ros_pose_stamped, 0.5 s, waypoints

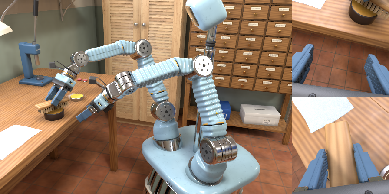R 605 -275 77, 67 21 -71, 30 -95 0, 44. L 504 -114 67, 58 -51 -64, -66 -75 0, 86. Camera 745 769 522, -47 -79 -40, -86 50 2
right_pose: {position: {x: 0.6047, y: -0.2746, z: 0.0771}, orientation: {x: -0.914, y: -0.141, z: -0.375, w: 0.058}}
right_gripper: {position: 0.0442}
left_pose: {position: {x: 0.5044, y: -0.1145, z: 0.0674}, orientation: {x: 0.846, y: -0.321, z: 0.397, w: 0.149}}
left_gripper: {position: 0.0860}

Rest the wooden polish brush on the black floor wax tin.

right_pose: {position: {x: 0.6050, y: -0.2743, z: 0.0665}, orientation: {x: -0.915, y: -0.141, z: -0.374, w: 0.058}}
right_gripper: {position: 0.0347}
left_pose: {position: {x: 0.5044, y: -0.1145, z: 0.0675}, orientation: {x: 0.846, y: -0.321, z: 0.398, w: 0.149}}
